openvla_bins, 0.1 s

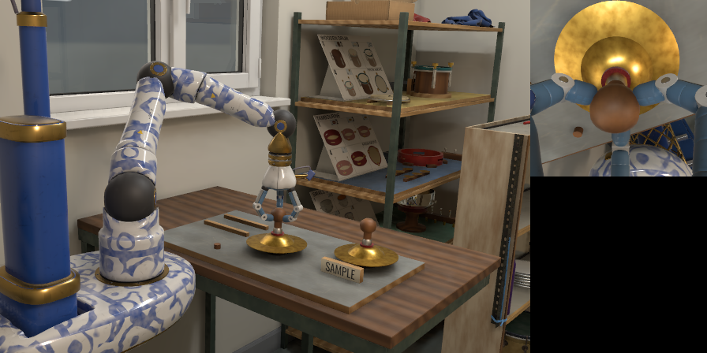R 32 114 1563, -3 97 23, -11 22 -97, 33, tips 0 -29 132, 22 10 131, -17 12 131. Base. Camera 1433, 3 -97 -23

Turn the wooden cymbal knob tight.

128 128 128 128 128 128 33 128 128 128 128 128 128 128 128 128 128 128 128
